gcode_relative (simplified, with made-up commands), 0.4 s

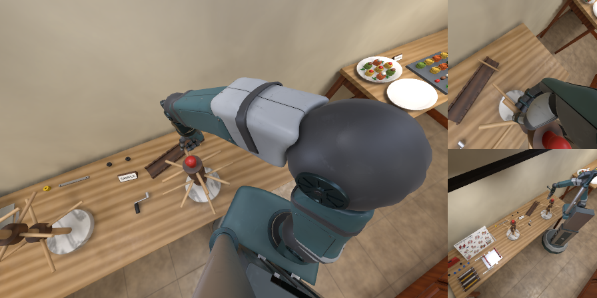R 162 455 1189, -49 35 -80, 65 -46 -60, 6, tips 15 37 124, 23 57 125, 8 58 125. Base. Camera -5 201 1736, 38 19 -90, 45 -89 0

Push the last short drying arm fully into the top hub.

G91 G1 X-0.6 Y-1.8 Z-0.2 A0.0 B0.0 C-0.5 S0.0
M100 (thumb) 1.1 0.1 0.0
